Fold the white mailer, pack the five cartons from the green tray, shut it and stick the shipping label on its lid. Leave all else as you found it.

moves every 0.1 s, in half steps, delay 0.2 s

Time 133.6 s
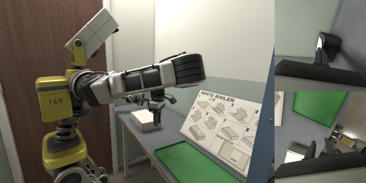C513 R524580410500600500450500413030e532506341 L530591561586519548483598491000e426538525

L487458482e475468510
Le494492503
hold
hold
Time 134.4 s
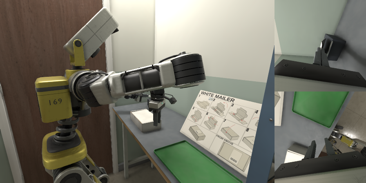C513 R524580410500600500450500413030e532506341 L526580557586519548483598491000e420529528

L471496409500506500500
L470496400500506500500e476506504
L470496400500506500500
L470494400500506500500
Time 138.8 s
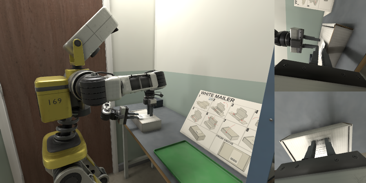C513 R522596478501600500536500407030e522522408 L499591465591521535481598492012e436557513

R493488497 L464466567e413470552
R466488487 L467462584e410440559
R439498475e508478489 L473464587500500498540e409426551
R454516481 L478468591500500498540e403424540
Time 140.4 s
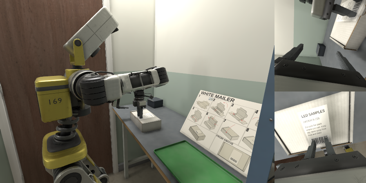C513 R504596471501600500536500407030e524518406 L484574503591520535481598492110e386533528

hold
R498484498
R499450496
R509424478
R517424453500500502520
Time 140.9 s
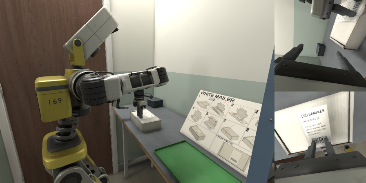C513 R503595470501600499536499407030e524517405 L484575503591520535481598492110e386533528

R525446431e529456430
R529466416498500500532
R532476408
R531478406500500500520
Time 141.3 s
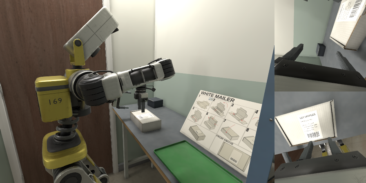C513 R507580461500600500536500407050e529507395 L485574503591520535481598492110e386533528

R531478406
R533478406498500500520
R533478406e502490400
R530480412e496492401
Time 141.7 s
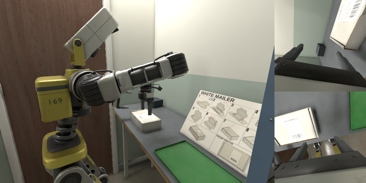C513 R513575440500600500536500407090e534503373 L485575503591520535481598492110e386533528

R518488447
R505498483
R502500500
hold
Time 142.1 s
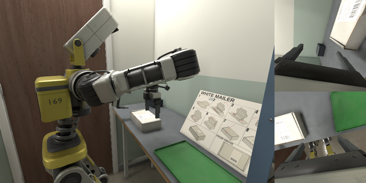C513 R519571423500600500536500407110e534502354 L484574503591520535481598492110e386533528

L504496501
L522482509
R500502500 L539466516
L546458519
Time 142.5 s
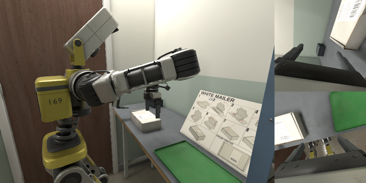C513 R519571423500600499536499407110e534502354 L485574503591520535481598492110e386533528

L543460517
L526474510
hold
hold
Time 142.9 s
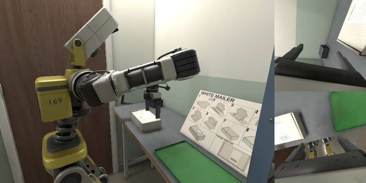C513 R519571423500600499536499407110e534502354 L494566507591520535481598492110e391530529

hold
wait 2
L498502498
hold
hold
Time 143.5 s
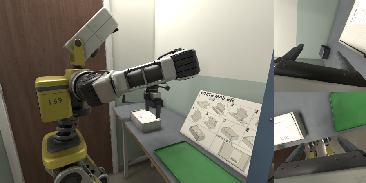C513 R519571423500600499536499407110e534502354 L495565507591520535481598492110e391529529

hold
hold
hold
hold
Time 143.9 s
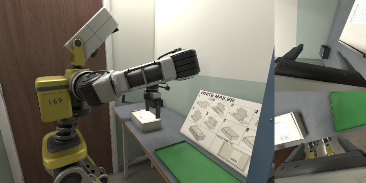C513 R519571423500600499536499407110e534502354 L495565507591520535481598492110e391530529

hold
hold
hold
hold
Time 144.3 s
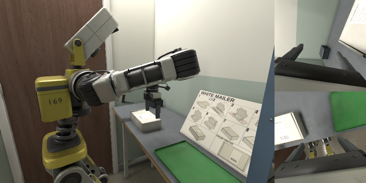C513 R519571423500600499536499407110e534502354 L495565507591520535481598492110e391530529

done
